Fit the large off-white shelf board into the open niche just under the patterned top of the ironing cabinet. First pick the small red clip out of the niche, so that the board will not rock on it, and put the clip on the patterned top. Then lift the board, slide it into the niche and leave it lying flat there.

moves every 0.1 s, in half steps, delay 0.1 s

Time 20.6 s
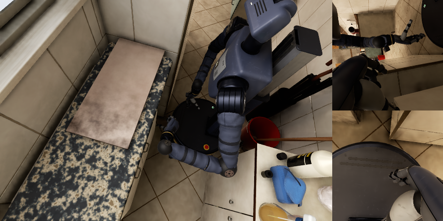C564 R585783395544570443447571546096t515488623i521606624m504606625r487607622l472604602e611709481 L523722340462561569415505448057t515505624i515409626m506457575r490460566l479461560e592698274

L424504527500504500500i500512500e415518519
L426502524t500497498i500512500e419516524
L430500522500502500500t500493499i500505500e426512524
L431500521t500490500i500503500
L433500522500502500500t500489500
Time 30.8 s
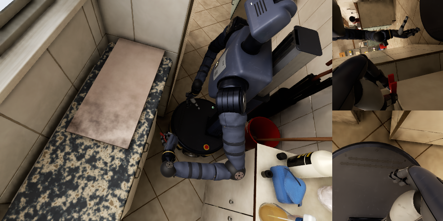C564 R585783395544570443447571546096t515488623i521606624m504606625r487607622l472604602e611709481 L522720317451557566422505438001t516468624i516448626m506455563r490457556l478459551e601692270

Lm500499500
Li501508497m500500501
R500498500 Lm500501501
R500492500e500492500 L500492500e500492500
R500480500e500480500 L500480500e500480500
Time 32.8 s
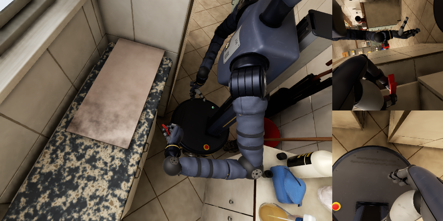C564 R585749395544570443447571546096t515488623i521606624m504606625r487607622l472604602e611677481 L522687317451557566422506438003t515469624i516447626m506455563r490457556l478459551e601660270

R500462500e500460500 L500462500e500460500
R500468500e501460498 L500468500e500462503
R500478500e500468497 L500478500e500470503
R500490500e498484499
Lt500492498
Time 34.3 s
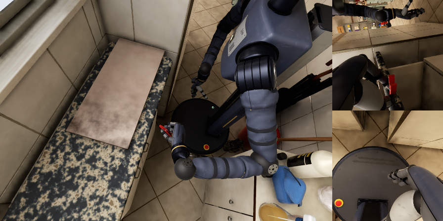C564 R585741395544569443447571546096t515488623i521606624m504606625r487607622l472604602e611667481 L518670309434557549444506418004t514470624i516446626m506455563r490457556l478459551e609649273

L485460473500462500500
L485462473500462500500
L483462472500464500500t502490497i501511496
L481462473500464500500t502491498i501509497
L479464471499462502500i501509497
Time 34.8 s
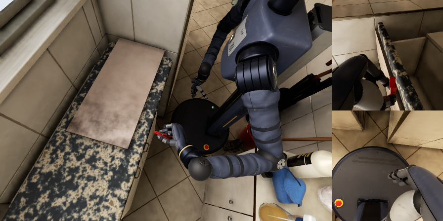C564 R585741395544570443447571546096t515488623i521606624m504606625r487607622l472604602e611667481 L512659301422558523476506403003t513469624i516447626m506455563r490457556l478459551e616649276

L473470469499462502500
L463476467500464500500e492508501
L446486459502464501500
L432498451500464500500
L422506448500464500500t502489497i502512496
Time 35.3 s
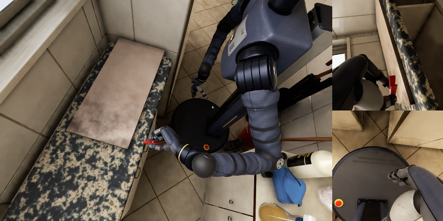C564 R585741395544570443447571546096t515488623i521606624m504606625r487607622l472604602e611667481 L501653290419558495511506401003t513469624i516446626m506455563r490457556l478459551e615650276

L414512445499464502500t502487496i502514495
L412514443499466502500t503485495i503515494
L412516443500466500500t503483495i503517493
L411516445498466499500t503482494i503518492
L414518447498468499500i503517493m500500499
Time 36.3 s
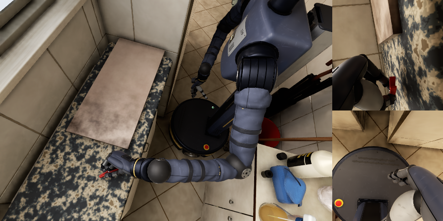C564 R585741395544570443447571546096t515488623i521606624m504606625r487607622l472604602e611667481 L462665264431558457556506418000t513467623i517448626m506455562r490457556l478459551e584653270

L494518498t504492498i502509497
Lt503494499i501507498
Lm500500501
hold
hold
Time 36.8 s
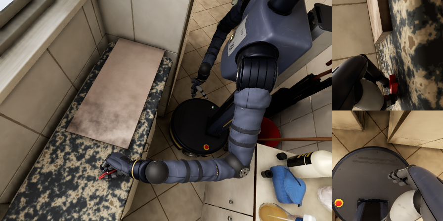C564 R585741395544570443447571546096t515488623i521606624m504606625r487607622l472604602e611667481 L462667264431558457556505417002t515469624i516448626m506455563r490457556l478459551e584654271

Li501504499
Lt500497499i500496501m500501504r500500501
Lt500509502i499480503m499501524r500505511l501503505
Lt500527502i499463502m498478552r499499542l504506524
Lt500541499i502452497m498453554r496460563l500488549
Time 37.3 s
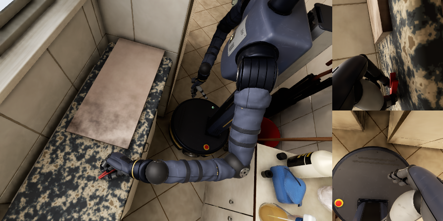C564 R585741395544570443447571546096t515488623i521606624m504606625r487607622l472604602e611667481 L462667264431558457556505417019t515478626i516431629m505457590r488464571l480463559e584654271

Lt500533497i502465496m499445535r499433551l494450550
Lt501520496i502482496r499438522l491436528
Lt501509498i504492498m500482501r498468501l494454504
Lt500503499i503496499m500489500r500490498l498480494
Lm500492500r500496499l500490495
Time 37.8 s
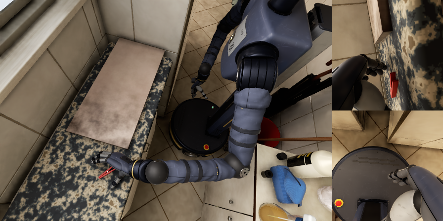C564 R585741395544570443447571546096t515488623i521606624m504606625r487607622l472604602e611667481 L462667264431558457556505417096t515513623i521395624m504399625r488395622l472403606e584654271

L500498500r500498500l500493496
L500482500l500497498
L499464502l500499499
L498446513500500497500l500501501e486480482
L494440531499500494500e479478479
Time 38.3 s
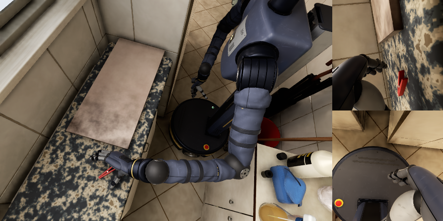C564 R585741395544570443447571546096t515488623i521606624m504606625r487607622l472604602e611667481 L462662264431558457556505417096t515512623i521394624m504394625r488393622l472396602e583653270

L485456559499502492500l500501501
L479480584500504487500l500499499
L477492596500504487500
L478496599500504487500
L478496599500504487500e435490503
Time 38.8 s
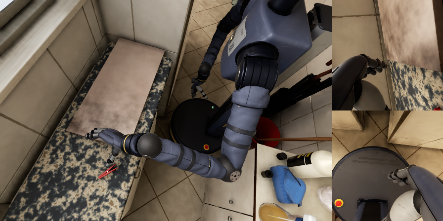C564 R584741395544570443447571546096t515488623i521606624m504606625r487607622l472604602e611667481 L457654284436564458554499416096t515512623i521394624m504394625r488393622l473398604e573649267

L478494599500506487500
L478494599500506487500
L478494599500504487500
L478496599500504487500
L476496597500506487500
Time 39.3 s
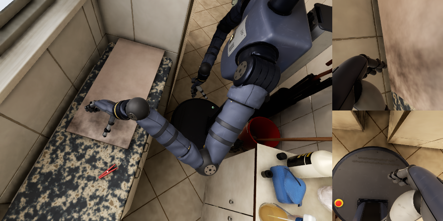C564 R585741395544570443447571546096t515488623i521606624m504606625r487607622l472604602e611667481 L452653312443571459551491414096t515512623i521394624m504394625r488393622l473399604e553648272

L476496597501506486500
L478496599499504484500
L478494599500504487500
L478494599500504487500
L479496597500504487500
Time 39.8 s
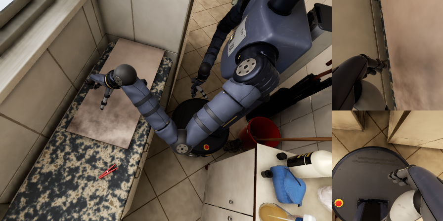C564 R585741395544570443447571546096t515488623i521606624m504606625r487607622l472604602e611667481 L446652341453578460545482412096t515512623i521394624m504394625r488393622l473399604e528649295

L477500593498504489500
L475508582499504492500
L475516566501504496500
L478522549
L482520534
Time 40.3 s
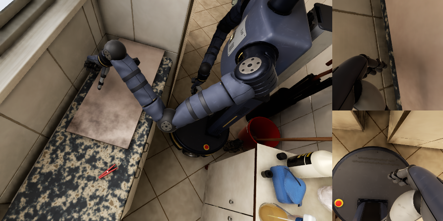C564 R585741395544569443447571546096t515488623i521606624m504606625r487607622l472604602e611667481 L440655361457581460541479411096t515512623i521394624m504394625r488393622l473399604e519647310

L487516523
L491510516
L496506509
hold
L500500500
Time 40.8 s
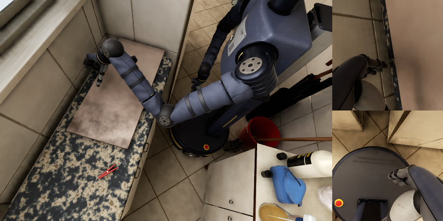C564 R585741395544569443447571546096t515488623i521606624m504606625r487607622l472604602e611667481 L437658366457581461541479411096t515512623i521394624m504394625r488393622l473398604e518647315

hold
hold
hold
hold
hold
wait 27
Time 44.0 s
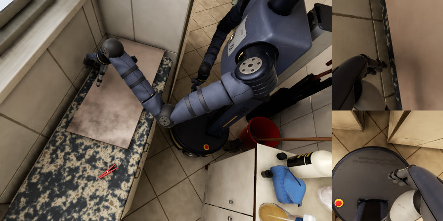C564 R585741395544570443447571546096t515488623i521606624m504606625r487607622l472604602e611667481 L437658366457581461541479411096t515512623i521394624m504394625r488393622l472397603e518647315

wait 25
L500514500
L499526502
L499524502
L503516500
L513508492500508500500
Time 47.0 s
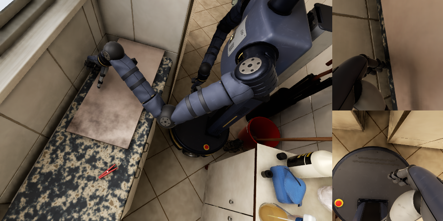C564 R585741395544570443447571546096t515488623i521606624m504606625r487607622l472604602e611667481 L437662366457581461541479411096t515512623i521394624m504394625r488393622l472397603e519648315

L522502484501516498500
L532498474501526498500
L543500467500534497500
L549502465500536497500
L549502465500536497500i503504502
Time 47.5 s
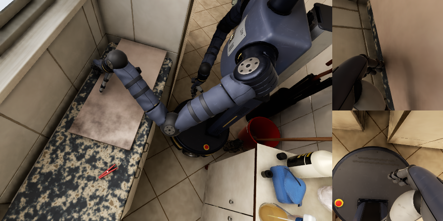C564 R584741395544569443447571546096t515488623i521606624m504606625r487607622l472604602e611667481 L443663362451582470524479405096t515512623i518391623m504394625r488393622l472397603e523650306

L547502468498538496500
L546502470499538494500i504504502
L546502470499536494500i504504502
L545502471500536497500i505504501
L541502476500534497500i505503501
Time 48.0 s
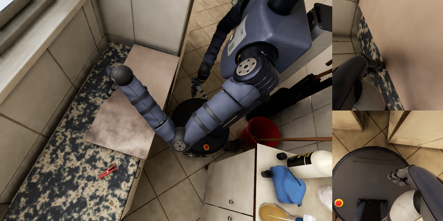C564 R584741395544569443447571546096t515488623i521606624m504606625r487607622l472604602e611667481 L456662354445583488491479403096t515512623i519394624m504394625r488393622l472397603e531649291

L535502481498528496500i505501501
L527502485497522498500
L518500489498516499500
L509492494i504500500
L500484497
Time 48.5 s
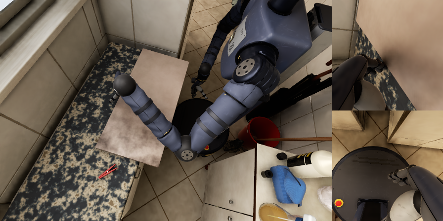C564 R585741395544569443447571546096t515488623i521606624m504606625r487607622l472604602e611667481 L464662350444583501468480407096t515512623i521397625m504394625r488393622l472397603e535647283

L497484500i502498499
Li500498499
Li497498499
Li497500500
Li498499500
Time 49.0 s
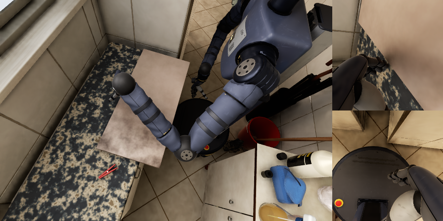C564 R585741395544570443447571546096t515488623i521606624m504606625r487607622l472604602e611667481 L464660349445583501467479408096t515512623i524395624m504394625r488393622l472397603e534646283

Li499501500
Li499500500
hold
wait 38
L503480500t500488501i500511501m500507500r500507500l500506503
L508458496t500483501i500516501m500512500r500512500l500510505
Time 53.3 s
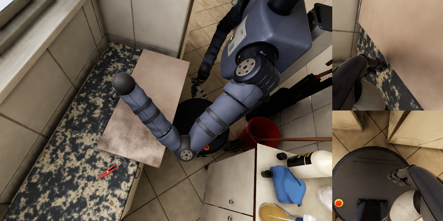C564 R585741395544570443447571546096t515488623i521606624m504606625r487607622l472604602e611667481 L464660349445583501467479408096t515512623i521394624m504394625r488393622l472397603e534646283

L530454490510502503500t500484501i500514501m500512500r500511500l500510505
L552462484524502505500t500486500i500512500m500512500r500511500l500512503
L567480478532502507500t500486500i500512500m500512500r500511500l500511502
L571498476536504509500t500488500i500511500m500512500r500511500l500512500
L573506477537504511500t500496500i500505500m500512500r500511500l500504500
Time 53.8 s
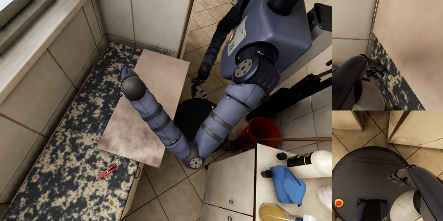C564 R585741395544569443447571546096t515488623i521606624m504606625r487607622l472604602e611667481 L475650346441579517466495406055t515487624i521419625m504414625r488412622l472416610e550647273

L571506479537502511500t500498500i500505500m500505500r500510500l500504500
L571506479537502511500t500498500m500505500r500505500e625554520
L573508477536502509500t500498500i500502500m499500500r500504500e624554539
L573510477536502509500t501492499i500505499m500503499
L573508477536502509500t500499500i500501500m500501500
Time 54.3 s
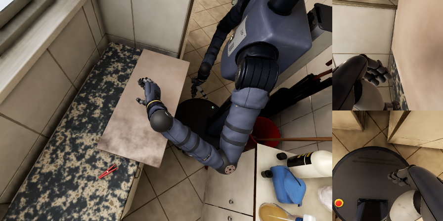C564 R585741395544569443447571546096t515488623i521606624m504606625r487607622l472604602e611667481 L493651341436564542463522410043t515482624i521425625m504423625r488423622l472422609e577658275

L573508477538502509500t500494500i500504500m500503500
L571510479537504511500t500503501i500498501m500501501
L571510479537504511500
L571508479537502508500t500504500
L572510482537502508500
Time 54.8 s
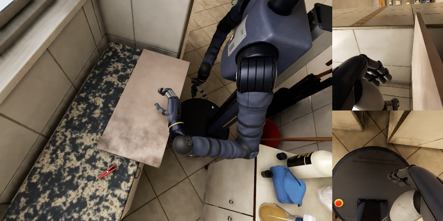C564 R585741395544570443447571546096t515488623i521606624m504606625r487607622l472604602e611667481 L513652335432540562458548423039t515480625i521426626m504425626r488424622l472422609e607665291

L572510482537504511500e568482539
L572510482537504511500e566468515
L570512480538504509500e562462502
L565512481540502507500e551462496
L556514482539500502500e541462489
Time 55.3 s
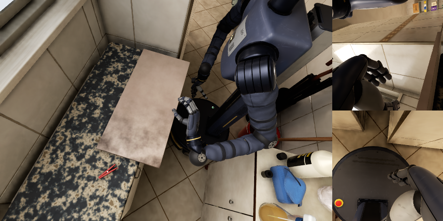C564 R585741395544569443447571546096t515488623i521606624m504606625r487607622l472604602e611667481 L533653329431510572452568444042t515482624i521425626m504425626r488424622l472422609e626659300

L539520485536500492500e529464479
L521522486532498484500e517468471
L504524488530496477500e508476473
L492524491526494472500e504488488
L484524491523494470500e503498502
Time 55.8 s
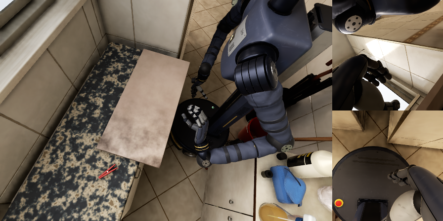C564 R585741395544570443447571546096t515488623i521606624m504606625r487607622l472604602e611667481 L541657325429494571461586468042t515482624i521425626m504425626r488424622l472422609e633650294

L484524491523496470500
L484524491522496471500
L484524491522494471500
L486520492521494473500
L489516492517496478500
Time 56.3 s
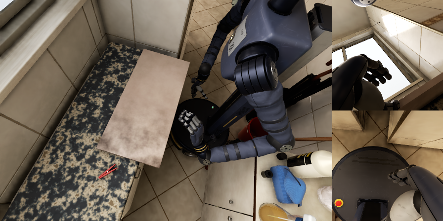C564 R585741395544570443447571546096t515488623i521606624m504606625r487607622l472604602e611667481 L537664322425500566488598487042t515482624i521425626m504425626r488424622l472422609e634650295

L492512494512498484500
L494510495507498488500
L497504498503498492500
L500500500
hold
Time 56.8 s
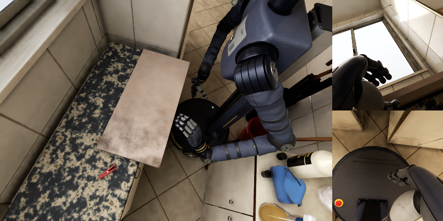C564 R585741395544570443447571546096t515488623i521606624m504606625r487607622l472604602e611667481 L534667320424504565503600497042t515482624i521425626m504425626r488424622l472422609e634649296

hold
L492500511500494503500e498504503
L482502524502486504500e497508508
L474504538504480505500e495512514
L468504546504474505500e491518518
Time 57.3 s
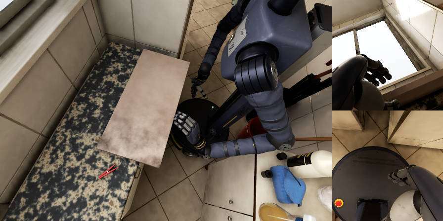C564 R585741395544570443447571546096t515488623i521606624m504606625r487607622l472604602e611667481 L531667325418501557501600499042t515482624i521425626m504425626r488424622l472422609e634651297

L463504545504474505500e489524524
L464504541504478505500e485526526
L465502533502484504500e479524511
L466500525500492503500e475518493
L469500517e474514485
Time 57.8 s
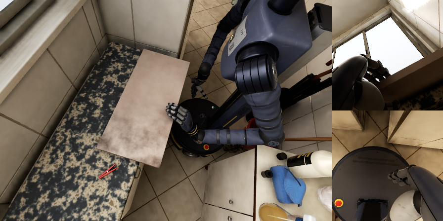C564 R585741395544569443447571546096t515488623i521606624m504606625r487607622l472604602e611667481 L522668334409496542497600502042t515482624i521425626m504425626r488424622l472422609e630656302

L474500511e477510487
L481500508e485508493
L488500506e491506498
hold
L497500500
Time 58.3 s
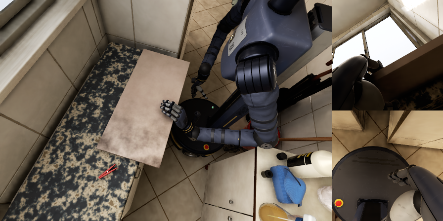C564 R585741395544569443447571546096t515488623i521606624m504606625r487607622l472604602e611667481 L516668337409496542496600502042t515482624i521425626m504425626r488424622l472422609e625659300

L500500500
hold
Lt500496500i500506499m500505499r500505500l500503500
Lt500495500i500507499m500506499l500504500
Lt500495500r500506500l500504500
Lt500496500i500504500m500504500r500506500l500504500
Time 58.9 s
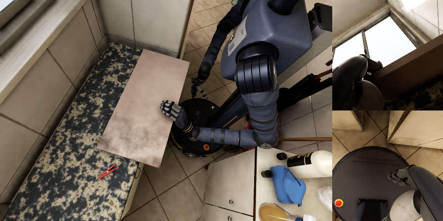C564 R585741395544570443447571546096t515488623i521606624m504606625r487607622l472604602e611667481 L516668337409496542496600501033t515478624i521431625m504430625r488429622l472425609e625659300

Lt500496500i500504500m500504500r500506500l500504500
Lt500496500m500504500r500506500l500505500
Lt500496500i500504500m500504500r500506500l500505500
Lt500496500i500504500m500504500r500506500l500505500
Lt500496500i500504500m500504500r500506500l500506500
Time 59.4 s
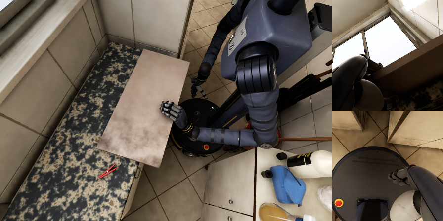C564 R585741395544570443447571546096t515488623i521606624m504606625r487607622l472604602e611667481 L516668337409496542496600502021t515472624i521436625m504436625r488438622l472432610e625659300

Lt500496500i500504500m500504500r500506500l500506500
Lt500496500i500504500m500504500r500506500l500506500
Lt499500500i500504500m500504500r500501499l500506500
Li500504500m500504500l501506500
Li500505500m500504500l501506500
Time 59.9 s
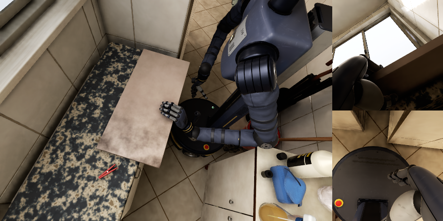C564 R585741395544570443447571546096t515488623i521606624m504606625r487607622l472604602e611667481 L516668337409496542496600501013t515470625i521442625m504442625r487442622l472441610e625659300

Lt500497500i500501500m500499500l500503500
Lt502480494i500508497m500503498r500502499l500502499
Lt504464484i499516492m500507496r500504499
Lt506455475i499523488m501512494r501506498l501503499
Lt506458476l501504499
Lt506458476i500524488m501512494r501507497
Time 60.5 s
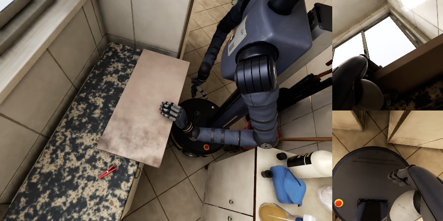C564 R585741395544569443447571546096t515488623i521606624m504606625r487607622l472604602e611667481 L516668337409496542496600501009t515467624i520444625m504443625r488443622l472443610e625659300

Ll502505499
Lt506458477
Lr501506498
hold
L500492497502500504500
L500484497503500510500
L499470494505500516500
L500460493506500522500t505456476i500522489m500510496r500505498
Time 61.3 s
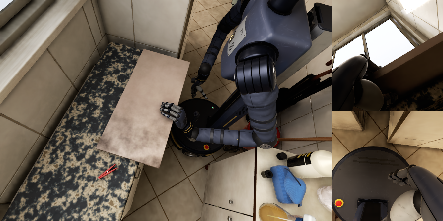C564 R584741395544569443447571546096t515488623i521606624m504606625r487607622l472604602e611667481 L516667336410492542492600501009t516468624i519445625m505444624r488444621l472444610e624660300

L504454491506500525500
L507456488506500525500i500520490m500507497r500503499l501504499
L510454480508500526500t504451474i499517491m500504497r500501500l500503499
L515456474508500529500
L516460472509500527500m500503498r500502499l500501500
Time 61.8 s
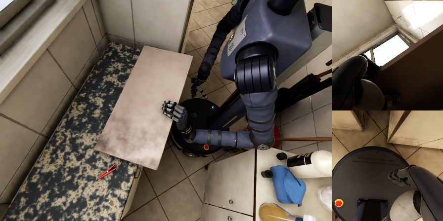C564 R584741395544569443447571546096t515488623i521606624m504606625r487607622l472604602e611667481 L518656332413475542474596503011t518474625i522447624m505448623r488448620l473447609e622661299

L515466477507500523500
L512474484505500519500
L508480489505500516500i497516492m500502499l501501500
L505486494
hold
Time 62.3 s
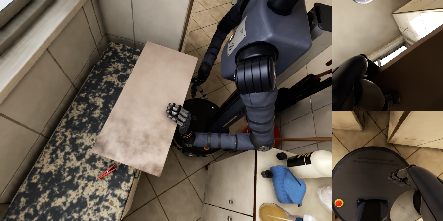C564 R584741395544569443447571546096t515488623i521606624m504606625r487607622l472604602e611667481 L521650326416464541462592506011t517473625i517447624m504448623r488449619l472446610e621660297

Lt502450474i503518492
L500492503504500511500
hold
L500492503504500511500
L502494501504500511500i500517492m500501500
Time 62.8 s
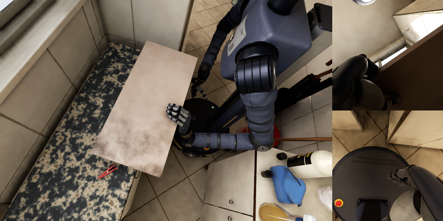C564 R584741395544569443447571546096t515488623i521606624m504606625r487607622l472604602e611667481 L521650326417462541461592506011t517473625i519447624m504448623r488449619l473446610e621661297

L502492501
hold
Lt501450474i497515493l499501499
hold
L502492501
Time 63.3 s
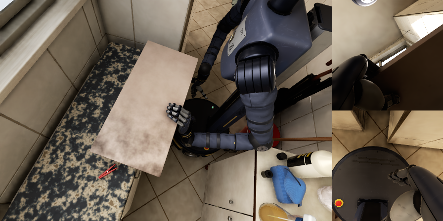C564 R584741395544569443447571546096t515488623i521606624m504606625r487607622l472604602e611667481 L521650327418461541460591506011t517473625i519447624m504448624r488449619l473446609e620661297

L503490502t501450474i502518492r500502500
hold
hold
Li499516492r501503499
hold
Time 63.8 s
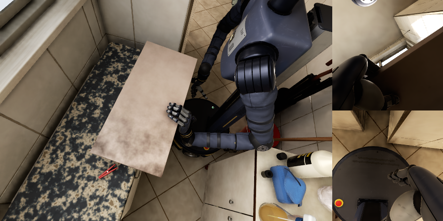C564 R584741395544569443447571546096t515488623i521606624m504606625r487607622l472604602e611667481 L521649327417461541460591506011t516474625i522448624m504448624r488449620l472446609e620661298

L500494497
L498496489i502517492m500501500r500503498
L498500473e498504503
L496504452e497506508
L496506429502502507500e494510508
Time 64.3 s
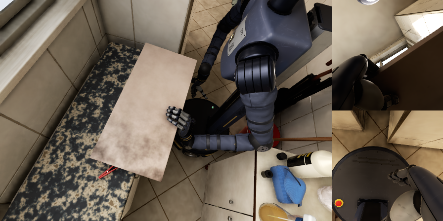C564 R584741395544569443447571546096t515488623i521606624m504606625r487607622l472604602e611666481 L520651320417462541460592506011t516473625i520447624m504447624r488449620l472446609e620661297

L499506409501502506500i499516493l500501500e491510508
L506506394502500504500e490512510
L516504384504498505500e489512512
L526500379502498504500i503518491l501502500e486512512
L538494378502498504500e484512511
